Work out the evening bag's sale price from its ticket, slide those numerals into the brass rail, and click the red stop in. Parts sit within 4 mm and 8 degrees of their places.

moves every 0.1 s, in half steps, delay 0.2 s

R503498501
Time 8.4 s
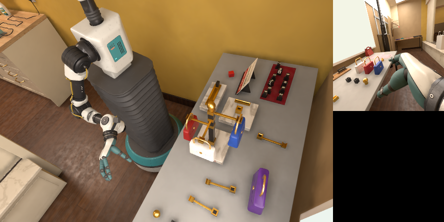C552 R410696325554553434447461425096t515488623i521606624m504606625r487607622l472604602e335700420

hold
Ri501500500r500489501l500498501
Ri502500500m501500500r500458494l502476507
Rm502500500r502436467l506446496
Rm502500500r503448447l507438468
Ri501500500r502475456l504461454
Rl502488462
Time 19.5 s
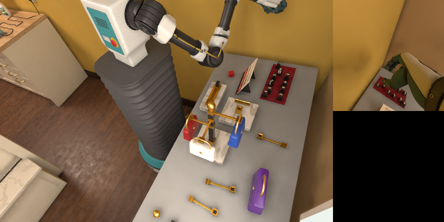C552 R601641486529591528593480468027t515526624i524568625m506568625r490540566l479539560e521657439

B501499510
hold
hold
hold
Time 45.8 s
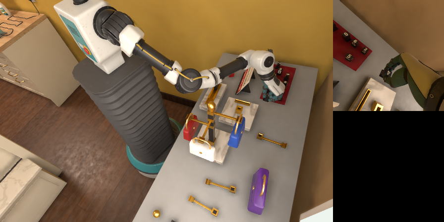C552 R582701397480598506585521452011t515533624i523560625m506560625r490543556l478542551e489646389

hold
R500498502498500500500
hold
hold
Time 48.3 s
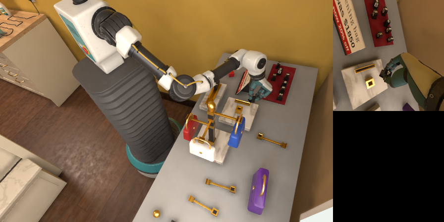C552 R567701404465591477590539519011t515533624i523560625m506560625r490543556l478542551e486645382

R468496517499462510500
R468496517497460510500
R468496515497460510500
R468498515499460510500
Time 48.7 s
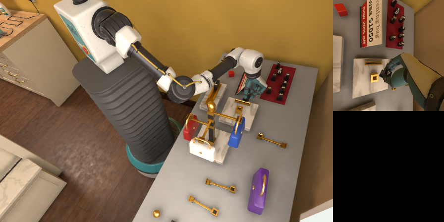C552 R561701407467588466579545542011t515533624i523560625m506560625r490543556l478542551e485644380

R468498515499462510500
R468496515501462508500
R466496515501460508500
R468496513501460508500
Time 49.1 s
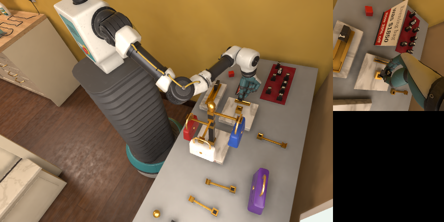C552 R555701409472586458561550561011t515533624i523560625m506560625r490543556l478542551e484644378

R468496513501462510500
R468498513501462510500
R468498515503462508500
R468498515505460507500
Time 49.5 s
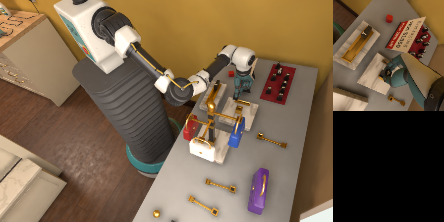C552 R549701411479585451539553575011t515533624i523560625m506560625r490543556l478542551e483643376

R468500515505460507500
R470500516505460507500
R470502516507462507500
R470504514509462507500
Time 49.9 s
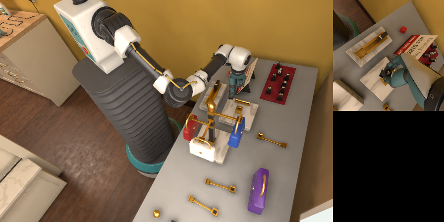C552 R543701414489586450514551585011t515533624i523560625m506560625r490543556l478542551e482642374

R469504513509462507500
R469504513509462507500
R469506513509462507500
R469508511509462507500
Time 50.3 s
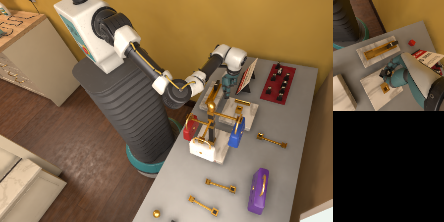C552 R538703417498588453489546588011t515533624i523560625m506560625r490543556l478542551e481641372

R469508509511462506500
R469508509511462505500
R471506506511462505500
R471508506511462506500
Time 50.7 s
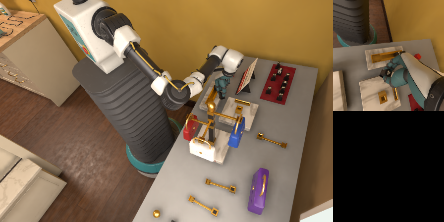C552 R532705419506592460464539585011t515533624i523560625m506560625r490543556l478542551e479640370

R469506507513462506500
R468508505513462506500
R468506503513462504500
R468506503513462504500
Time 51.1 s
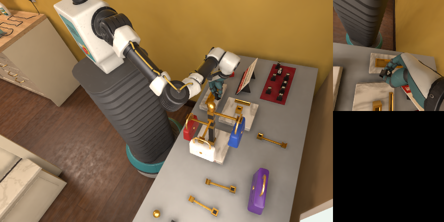C552 R526707420512595471441531575011t515533624i523560625m506560625r490543556l478542551e478638368

R466506503513462504500
R468508503513464506500
R472508500513468504500
R474506500511472505500
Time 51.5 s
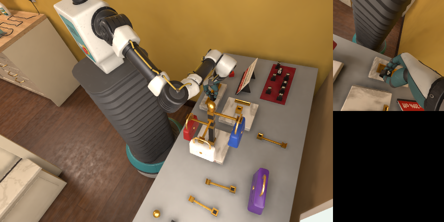C552 R520709420515597483423522559011t515533624i523560625m506560625r490543556l478542551e477637366

R480502501507480503500
R488500502504486501500
hold
hold
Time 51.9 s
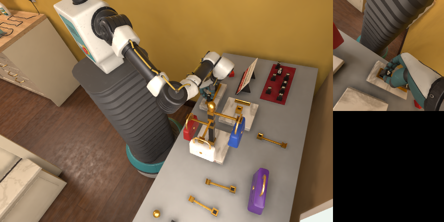C552 R516711421515598491414518548011t515533624i523560625m506560625r490543556l478542551e477636365

R498498502
hold
Rt501512496i500492497m499492496
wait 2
Rt502513496i499494498m500493497
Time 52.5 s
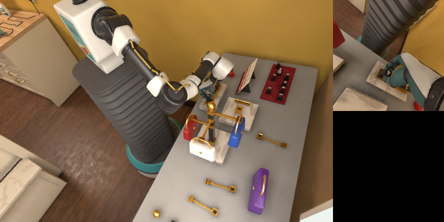C552 R516711421516598492414518547011t515533624i524559625m506560625r490543556l478542551e477636365

hold
R502498502
hold
hold
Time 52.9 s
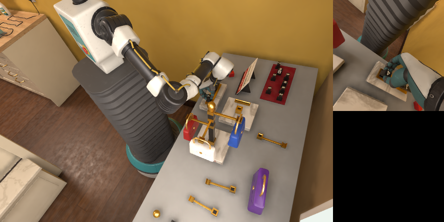C552 R516711421516598492414518547012t515533624i524559625m506560625r490543556l478542551e477636365

hold
R501502504502500502500
R503506506505502503500
R505512509505504505500
R507516509505504507500
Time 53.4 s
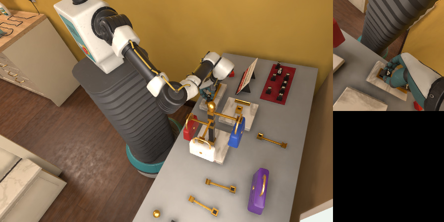C552 R517711421515599493413516547012t515533624i524559625m506560625r490543556l478542551e476638366

R506516511
R506514511
R504512512500502500500
R501512506
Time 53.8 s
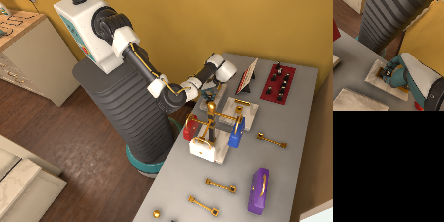C552 R518715422511599495414512550012t515533624i524559625m506560625r490543556l478542551e475644370

R500508502500500500500
Ri498491497
hold
hold
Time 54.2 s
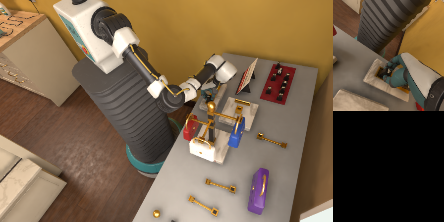C552 R518716423510599496414511550011t516534624i525560625m506560625r490543556l478542551e474647372

hold
R502492500
R502484498
R499476496
R497474496
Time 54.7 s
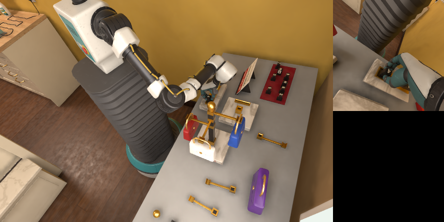C552 R518716423510599495414511550011t516533624i524560625m506560625r490543556l478542551e475645371

R496482499
hold
R498496502
hold
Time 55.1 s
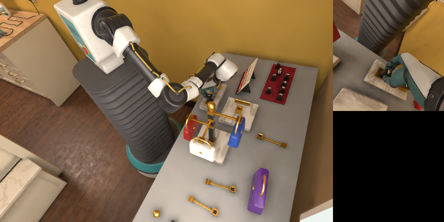C552 R518713422510599495414511550011t516533624i524560625m506559625r490543556l478542551e476641368

hold
R500498502500500502500
R500498502503498504500
R500500502505498509500
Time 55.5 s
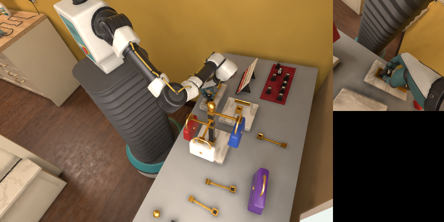C552 R518712422510599496414511550011t516533624i524560625m506559625r490543556l478542551e476641368

R500502502506496513500
R500504502506494515500
R501504504506494513500
R501502504506496511500
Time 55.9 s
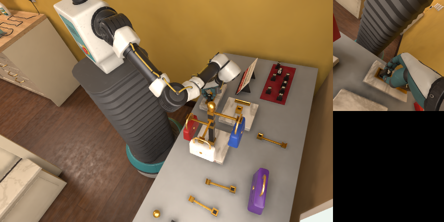C552 R518713423502600500412502548011t516533624i524560625m506559625r490543556l478542551e477644372

R498500502503498508500
R498498500
hold
hold
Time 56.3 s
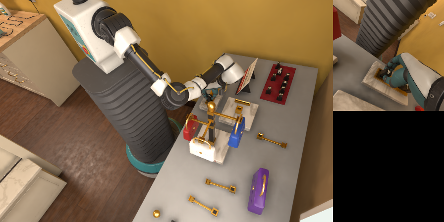C552 R518714423496600503411496546011t516533624i524560625m506559625r490543556l478542551e478647375

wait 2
R500502502
R501506504
R501510504
R498512502
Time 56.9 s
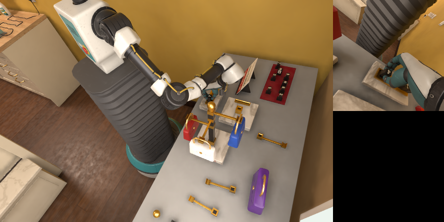C552 R518715423496600502411496546011t516533624i524560625m506559625r490543556l478542551e477648376

R498510502
R498508502
hold
hold
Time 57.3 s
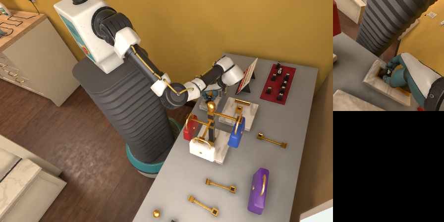C552 R518717423496600502411496546011t516533624i524559625m506559625r490543556l478542551e477650378

hold
hold
Rt500513496m499494498
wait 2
R503500508
R506500513
R511500523
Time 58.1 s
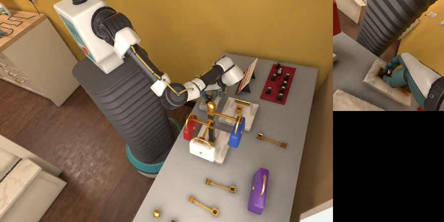C552 R518717423496600502411496546011t515533624i524559625m506559625r490543556l478542551e477650378

R514500530
R518498538
R520498542
R520500544
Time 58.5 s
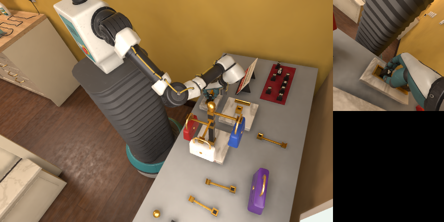C552 R521717427496600502411496546011t515533624i524559625m506559625r490543556l478542551e478654385

R520500544
R518498538
R514498530
R511498523
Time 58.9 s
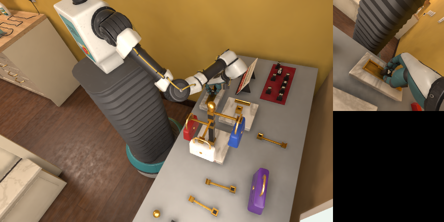C552 R525717435496600502411496546011t515533624i524559625m506560625r490543556l478542551e480658395

R506498515
R501498510
R501498504
hold
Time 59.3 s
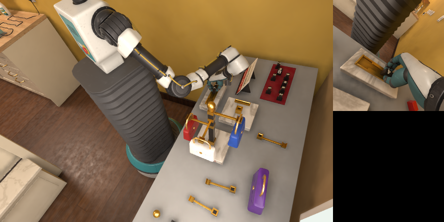C552 R527717439496600502411496546011t515533624i524559625m506560625r490543556l478542551e481659399

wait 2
Rt500506499i499495499m500497499
Rt499500500i500499500m500499500
Rt500498500i500502500m500502500
Rt500496500i500504500m500504500
Rt500494500i500508500m500508500r500499502l500499501
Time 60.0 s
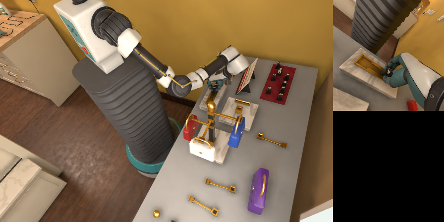C552 R527717440496600502411496546014t515532624i525560626m506560626r490543556l478542551e481659400

Rt500494500i499507500r500497503l501497503
Rt500497500i499504500r500499505l500498505
Rt500499500r500499503l500499503
Rm501500500r500501505l500500502
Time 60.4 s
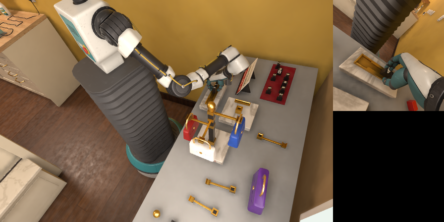C552 R527718440496600502411496546027t515526624i524568625m506568626r490541559l479539554e481659400

Rr500499505l500501503
R498492500r500499505
R498480500
R498462500l501500501
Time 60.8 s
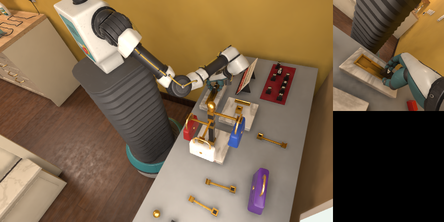C552 R527717440496600502411496546027t515526624i524568625m507568626r490540565l478540557e481659400

R500442498
R506428499500506500500
R514422498500516500500l500499501
R524430501500526502500
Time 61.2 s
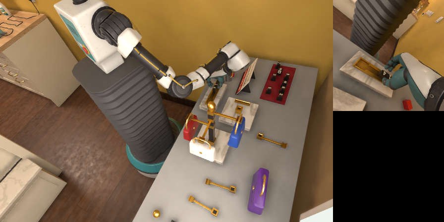C552 R528708439497600502412496547027t515526624i524568625m507568626r490540566l479540558e483655394

R533444501499534504500
R539456504499540506500
R541460504497540508500
R543462502495540509500
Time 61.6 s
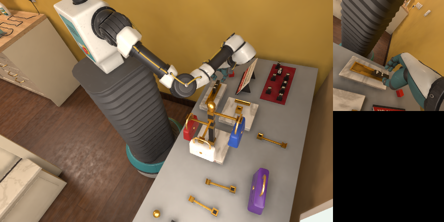C552 R534696439495600502424495565027t515526624i524568625m507568626r490540566l478539559e488648389

R541462502495540509500
R539464502495538509500
R536468501497534508500
R526474500499526506500
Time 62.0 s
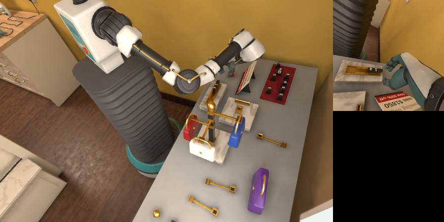C552 R543689440489599501445493583027t515526624i524568625m507568626r490540566l478539559e492643389

R518482499498518502500
R508488501498510500500
hold
hold
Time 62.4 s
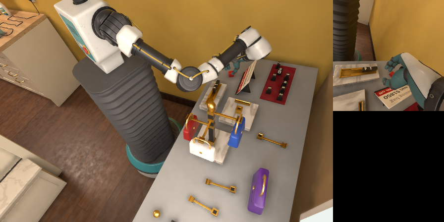C552 R547686439486599502458492590027t515526624i524568625m507568626r490540566l478539559e494641389

R498496500500500500500
hold
hold
hold
hold
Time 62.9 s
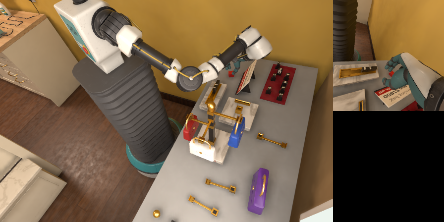C552 R547686439486599502458492590027t515526624i524568625m507568626r490540566l478539559e494641389

R494496501
hold
hold
hold
B502499500
